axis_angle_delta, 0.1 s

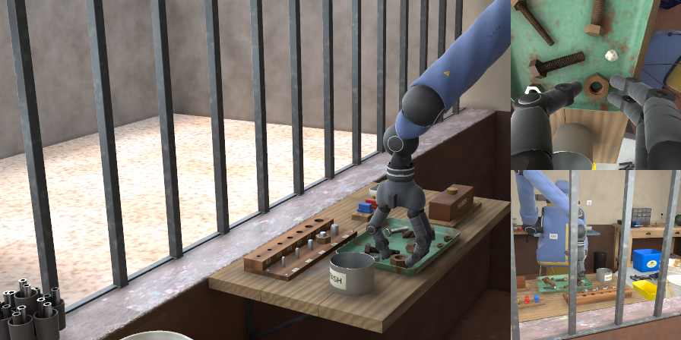R 609 159 33, 0 0 -100, -94 -33 0, 42, tips 0 -33 176, 15 32 178, -15 31 178. Base. Camera -481 1350 684, 78 -57 -27, -60 -80 -4

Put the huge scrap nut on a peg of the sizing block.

position: -0.1 0.0 -0.4; rotation: 0.52 -0.85 0.12 0.1; thumb: 0.0 0.0 0.0; index: 0.0 0.0 0.0; middle: 0.0 0.0 0.0
base: 0.0 0.0 0.0
